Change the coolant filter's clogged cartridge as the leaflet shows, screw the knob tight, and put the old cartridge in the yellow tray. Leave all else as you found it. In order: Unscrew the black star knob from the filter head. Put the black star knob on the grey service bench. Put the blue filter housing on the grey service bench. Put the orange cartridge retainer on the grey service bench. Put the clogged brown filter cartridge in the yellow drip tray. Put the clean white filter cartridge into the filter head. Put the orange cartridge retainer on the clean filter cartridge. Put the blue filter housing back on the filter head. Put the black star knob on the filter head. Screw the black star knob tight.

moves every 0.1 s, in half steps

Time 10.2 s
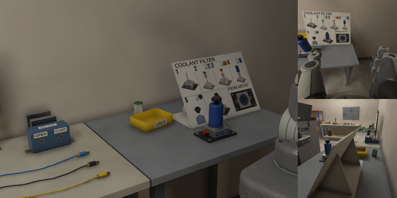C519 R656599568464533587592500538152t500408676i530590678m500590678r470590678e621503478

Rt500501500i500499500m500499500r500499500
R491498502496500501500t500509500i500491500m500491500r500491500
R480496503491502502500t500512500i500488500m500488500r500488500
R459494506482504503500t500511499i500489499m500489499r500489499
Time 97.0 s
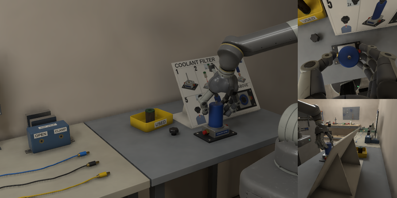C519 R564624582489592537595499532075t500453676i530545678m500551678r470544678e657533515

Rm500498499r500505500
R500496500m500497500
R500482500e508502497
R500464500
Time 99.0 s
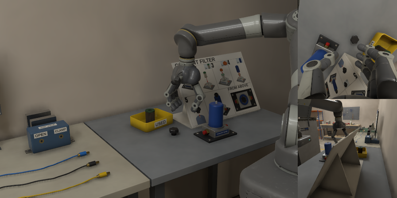C519 R531622586498600507409495541053t500461676i530538678m500538678r470538678e625540541

R447522500491414492500e443528534
R453542501492426493500e452534532
R464560500495442496500e463540531
R480556500497468500500
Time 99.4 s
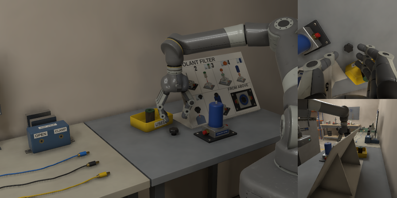C519 R522632586501600500400501491053t500461676i530538678m500538678r470538678e614548549

R494540499500490500500
R502522499
R500508500
hold
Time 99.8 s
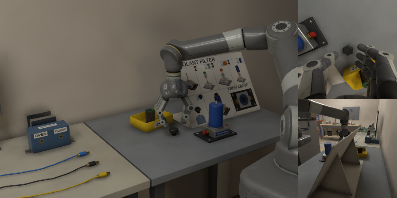C519 R522637586501600500401501490053t500461676i530538678m500538678r470538678e613550551

hold
R500518500
R498538501t500502500i500497500m500497500r500497500
R498546501t500505499m500497499r500498500
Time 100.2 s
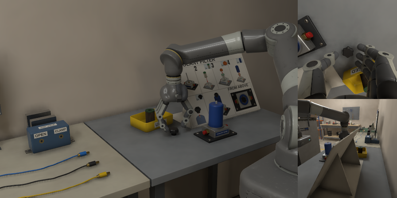C519 R522642586501600500401501490052t500461676i530536678m500537678r470537678e612552552

R499540498t500504500i500497500m500496500r500497500e503526513
R500524497t500505500i500495500m500495500r500495500e505518509
R500508500500498500500t500508500i500491500m500491500r500491500
R500500500t500505500i500494500m500495500r500490500
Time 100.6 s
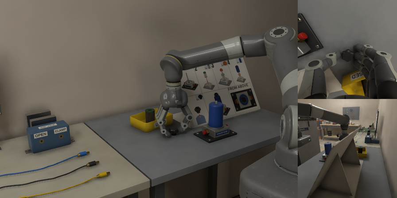C519 R522646586501600500401501489039t500468676i530530678m500530678r470530678e612556554

Rt500505500i500495500m500495500r500495500
Rt500501500i500499500m500499500r500499500
Rt500509498i500495499m500494499r500497499
Rt500518494i500491498m500489497r500492498
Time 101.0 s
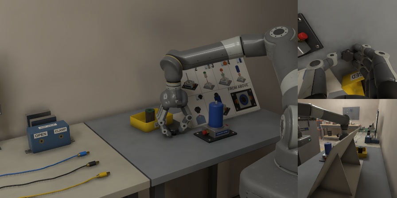C519 R522646586501600500401501489036t500471676i530526678m500530679r470526678e612556554

Rt500525490i500488496m500485495r500489496
R500496500t500522492m500484495
R500482500500492500500t500518493i500493498m500478494r500493498
R500460500500480500500t500513496i500497500m500475494r500497500
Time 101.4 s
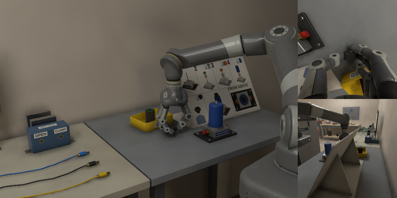C519 R522644586501600500401501484034t500478673i530515674m500535679r470515674e612555553

R502430499500466500500t500510497i500499501m500478495r500499501
R504408499500452500500t500508498i500502501m500481496r500502501e506460475
R519402498500438500500t500506498i500503501m500483496r500503501e516460472
R534406499499428498500t500503500i500505502m500485497r500505502e526456468
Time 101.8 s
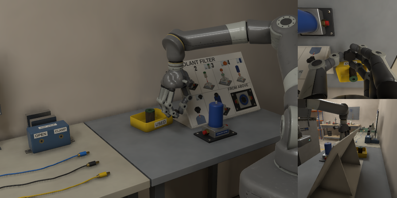C519 R525624585500600501416500446034t500477674i530516675m500534679r470516675e615546548

R553420497499424498500t500502500i500505502m500486497r500505502e540458467
R569438498499422498500t500501500i500504501m500487497r500504501e554466466
R582454495499422498500i500503500r500503500e563474464
R589466495499422498500t500502499i500503500m500490497r500503500e568480460
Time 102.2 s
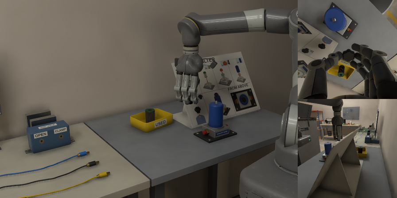C519 R540611584499600501462500407035t500473676i530521677m500532679r470521677e627538540

R592472495499422498500i500502500m500488497r500502500e568484460
R590474496499424498500t500507498i500499500m500487497r500499500e567488459
R590476496499426498500t500512496i500496499m500486496r500496499e561490458
R569490495499444498500t500516495i500495499m500485496r500495499e547496469
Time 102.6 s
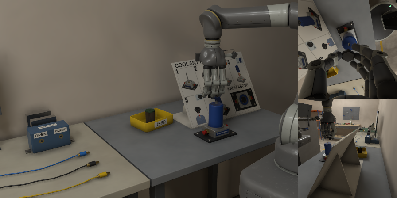C519 R560605583499600501518501402034t500473676i530520677m500530679r470520676e642535530

R542508498500466497500t500515495e527504486
R518512501500484497500t500513496m500484496
R507506500499496498500t500509497i500500501m500486496r500500501
R504502499499500498500t500507498i500501500m500487496r500501500
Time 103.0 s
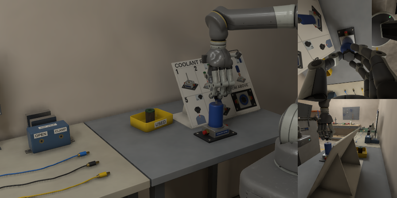C519 R564607583500600500529500404034t500474675i530518677m500532679r470518676e646536528

Rt500505499i500502501m500487497r500502501
Rt500504499i500503500m500488497r500503500
Rt500504499
Rt500503499
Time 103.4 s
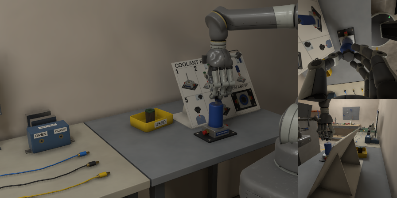C519 R564607583500600500529500404035t500473676i530520677m500532679r470521677e646536528

R498506501t500505499m500487497
R498512504t500508498i500499500m500486497r500499500
R500514503t500511497i500498500m500486497r500498500
R500514500
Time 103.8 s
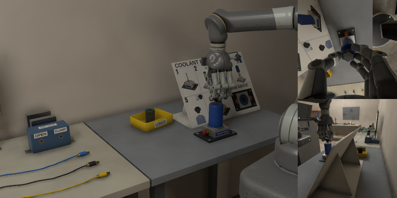C519 R564609584500600500529500404035t500473676i530520677m500531679r470520676e646537529

R500512500t500510497m500487497
R500512500t500507498i500501500m500488497r500501500
R500508500t500505498m500489497
Rt500504499i500502501r500502501
Rt500504499m500490498r500502501
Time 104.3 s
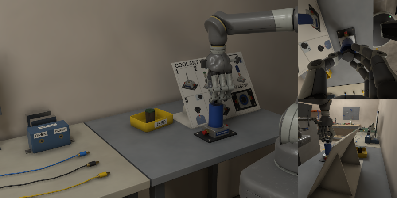C519 R564611583500600500529500404035t500472676i530521677m500531679r470521677e646538530

Rt500506498i500501500m500488497r500501500
Rm500489498
hold
Rt500508498i500499500m500487497r500499500
R503502500t500509498i500498500m500486497r500498500
R503502498500502500500t500510497m500486496
R503502498500514500500
R503502498500530500500t500509498m500489497
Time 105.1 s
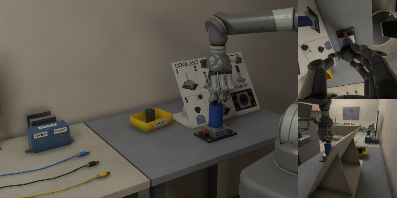C519 R564611583500600500522500402034t500472676i530519677m500530679r470519677e646537529

R503502498500558500500t500508498i500501500r500501500e487468477
R503504498500586500500t500506498i500502500m500490497e462432451
R503502498500598500500m500490498r500502501e459434450
R503502498501600502500
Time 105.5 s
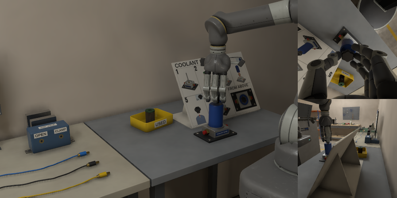C519 R564611583501600500467500405035t500471676i530520677m500529678r470520677e640527522

R504502499501600502500t500510497i500499500m500489497r500499500
R503502498500598500500t500511497i500498500m500487497r500498499
R502502496498598501500t500512497e483482485
R502502496498598501500t500511497
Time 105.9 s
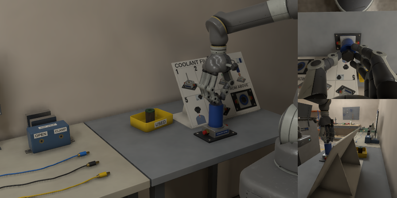C519 R565611583500600500407500463034t500472676i530519677m500530679r470519677e636522518

R502502496500598500500e481482482
R499502496500600500500t500509498m500488497
R499502496500602500500t500507498i500501500r500501500
R499502496500604500500m500489497e474478480
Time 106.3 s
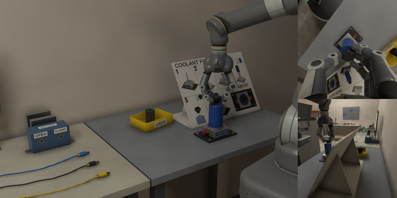C519 R565611583500600500408500538035t500472676i530519677m500531679r470520676e630517513

R499502496501604502500t500506498i500502500
R499502498501602502500
R499502498500602500500t500507498i500500499m500487497e472484484
R499502498500602500500t500509498i500499500m500486497r500499500
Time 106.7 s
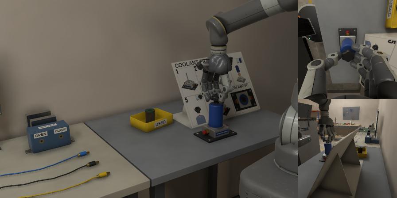C519 R564612582500600500463500593035t500472676i530520676m500531678r470520677e624513509

R499502498501602502500t500511497i500498500r500498500
R497502500501602502500i500498500m500485497e473488485
R498502501500602500500t500510497m500486497
R500502503500600500500t500508498i500500499m500487497r500501500
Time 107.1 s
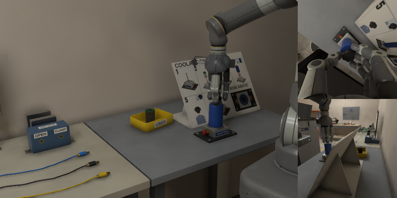C519 R564612582500600500540500592034t500473676i530518676m500530679r470518677e617510506

R500502503501600502500t500507498i500501500m500488497e479492489
R501502502501602502500t500506499i500502501m500489498r500502501
R501502502500602500500
R501502502500602500500t500507498m500489497e482496493
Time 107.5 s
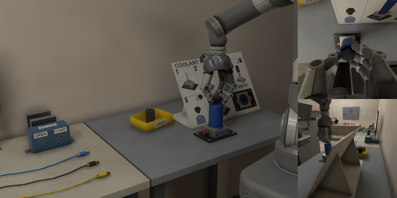C519 R564612583500600500593500536035t500472676i530520677m500530679r470521677e612508503

R501502502500602500500t500507498m500490497
R501502502500600500500t500506499i500501500r500501500
R501502502500600500500
R503502500500598500500e489496496
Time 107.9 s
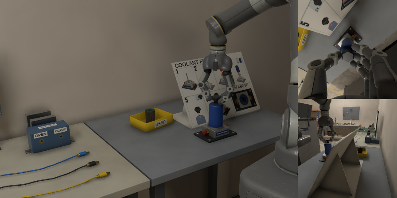C519 R564612583500600500591500460035t500471677i530521677m500529679r470521677e608507502

R503502500500596500500t500507498
R503502500502594499500
R503502500502574499500t500508498
R503502500500546500500t500506498m500492498
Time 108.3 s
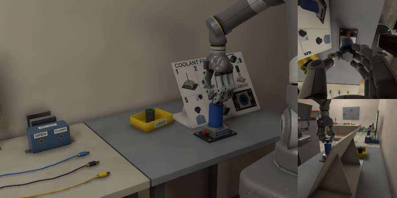C519 R564612583500600501551501414035t500471676i530521677m500529678r470521677e605507500

R503502500500522500500t500502500m500497500
Rt500499500i500501500m500501500r500501500
Rt500498500i500502500m500502500r500502500
Rt500497500i500504500m500503500r500504500
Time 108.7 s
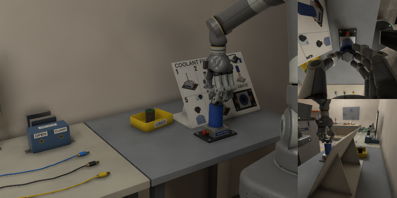C519 R564612583500600501545501411039t500469677i530522677m500531679r470523677e605506500

Rt500496500i500505500m500504500r500505500
Rt500491499i500512500m500508499r500512500
Rt500493499m500504499
Ri500509501
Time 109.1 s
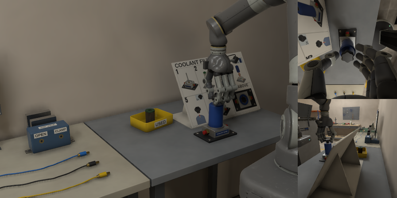C519 R564612583500600501546501411051t500462676i530533677m500537678r470533678e605506500

Rt500499500r500504501
R500500500500498500500
R500500500500490500500
R500500500500464500500e512504506
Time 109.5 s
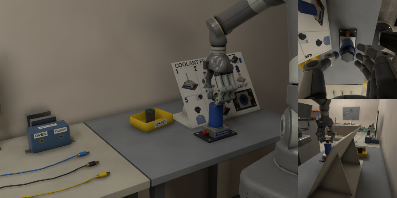C519 R564612583500600501552501415052t500462676i530536678m500537678r470536678e605507500

R499500498499434498500
R500500500499416498500
R499500498500406500500
R499500498500402500500e516502505
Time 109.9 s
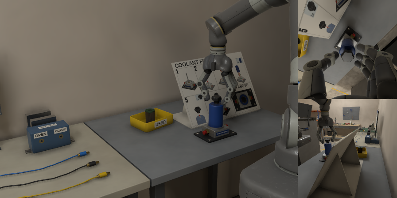C519 R564612583500600501594500466051t500462676i530536678m500537678r470536678e608507502

R500500497500400500500
R502500499500400500500
R499498498499398498500e520506510
R499498498499398498500
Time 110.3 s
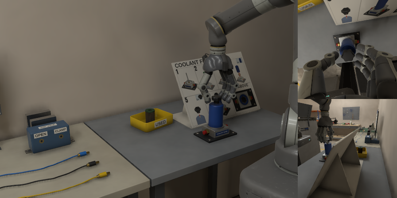C519 R564612582501600501590499543051t500462676i530536678m500537678r470536679e612508503

R503500500498400501500
R502500499498400501500e523508510
R502500499500400500500
R501500502499398498500e527510515
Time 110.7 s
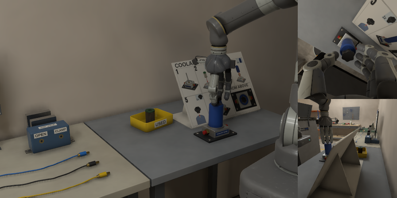C519 R564612582500600500534500594051t500462676i530536678m500537678r470536679e616509505

R500500500499398498500
R502500499500398500500e529512515
R502500499500400500500
R501500502500400500500
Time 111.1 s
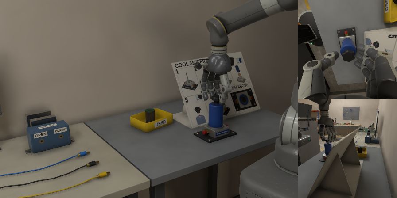C519 R564612582500600500457499590051t500462676i530536678m500537678r470536679e623512508

R501500502499398498500e531520521
R501500502499398498500
R501500502500400500500
R500500500500400500500e529520521
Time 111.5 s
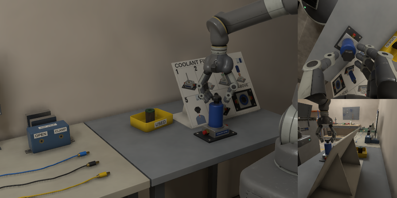C519 R565612583500600500405500532051t500462676i530536678m500537678r470536679e629516512

R500500500499400498500
R501500502499398498500
R498500501502400499500e523522520
R497500500502404499500t500501500i500499500r500498500
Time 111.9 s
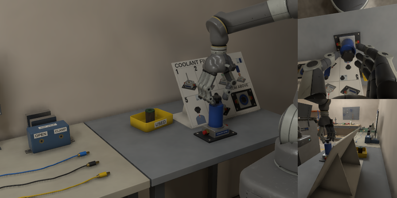C519 R564611583500600501410500456051t500462676i530536678m500537678r470536679e635521517

R500502500499408498500t500510500i500490500m500491501r500490500
R500500503499416498500t500512500i500488500m500488501r500488500
R498500501500442500500t500507500i500495500m500489500r500494500e511514511
R500500500500476500500t500506500i500495500m500499500r500495500
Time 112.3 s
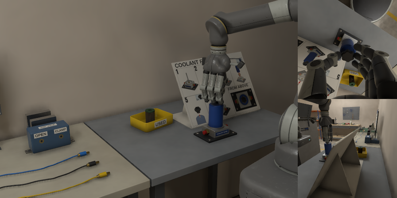C519 R564612583500600500445500416036t500470676i530527678m500529679r470526679e638524520

Rt500505498i500498499m500496498r500498499
R502500499500500500500t500513496i500493498m500491497r500493498
Rt500518493i500491497m500486496r500491497
Ri500493498
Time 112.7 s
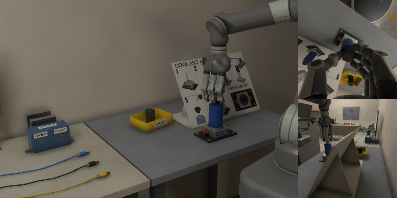C519 R565612583500600500446500416034t500473675i530519676m500530679r470519676e639525520

Ri500494498m500485496r500494498
R499500496500502500500t500514496i500498500r500498500
R499500496500512500500t500513496m500486496
R500498497500528500500t500512497i500501501m500487497r500501501
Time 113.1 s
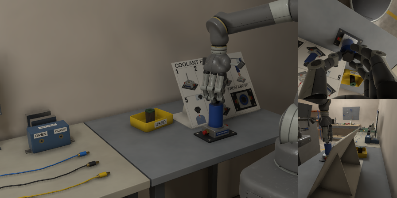C519 R565612583500600500440500420034t500474675i530517676m500530679r470516676e639525520

R499500496500554500500t500510497i500502501m500489498r500502501
R499500496500580500500t500508498i500503501r500502501e486486488
R499500496500594500500t500506498i500503501m500491498r500503501
R500500497500600500500t500505499i500503501r500503501
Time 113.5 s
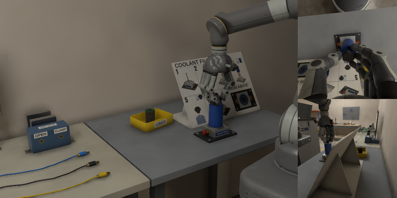C519 R565612583500600500405500470034t500473676i530519677m500531679r470518677e636521517

R499500496500602500500t500504499i500503501m500492499r500503501e477478483
R499500498500604500500m500492498
R499500498500602500500t500504499r500502500
R499500498501602502500e474482480
